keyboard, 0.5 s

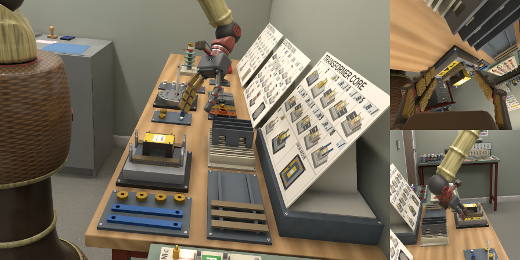R 35 373 1006, -32 69 -65, 70 -29 -66, 88. Base. Camera 498, 4 41 91, 100 -9 0

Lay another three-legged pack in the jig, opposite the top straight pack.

> d84 f19 w55 k18 q22 j19 z44
